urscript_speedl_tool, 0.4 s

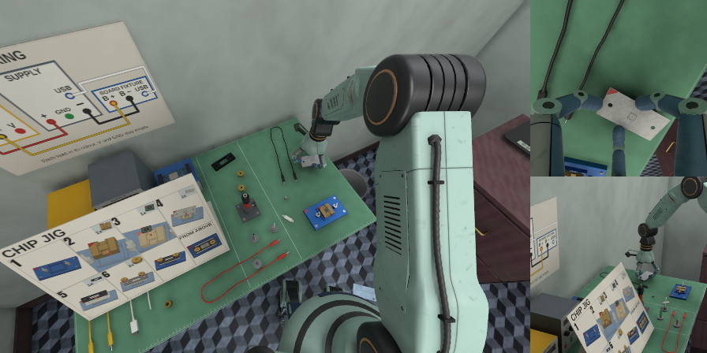R 167 692 464, -6 100 -2, 98 6 19, 49, tips 0 -32 132, 28 17 133, -28 16 133. Base. Camera 709, 0 87 49, 100 0 0

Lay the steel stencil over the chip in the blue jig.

speedl(in_tool([0.000, 0.000, -0.008, 0.00, 0.00, 0.00]), a=5)
rq_move(169)
set_thumb([0.000, 0.000, 0.000])
set_index([0.000, -0.002, 0.000])
set_middle([0.000, 0.000, 0.000])
set_base([0.000, 0.000, 0.000])
